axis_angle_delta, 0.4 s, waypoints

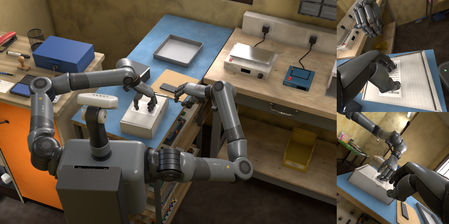R 521 -249 1018, 16 55 -82, 22 79 57, 18, tips 17 30 124, 25 64 124, 6 64 124, -14 64 121. L 524 -81 970, -11 18 -98, -18 96 20, 40, tips 17 -18 123, 26 -75 124, 6 -74 124, -15 -75 121. Base. Camera -854 -300 2282, 72 6 -69, 6 -100 -2

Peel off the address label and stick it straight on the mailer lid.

right position: 0.1 0.1 0.0; gripper: 1.8; thumb: 0.0 0.0 0.0; index: 0.0 -0.1 0.0; middle: 0.0 0.0 0.0; ring: 0.0 0.0 0.0
left position: -0.2 -0.3 -0.1; rotation: 0.38 0.90 -0.19 0.4; gripper: 4.3; thumb: 0.0 0.0 0.0; index: 0.0 0.0 0.0; middle: 0.0 -0.5 0.2; ring: 0.0 0.0 0.0
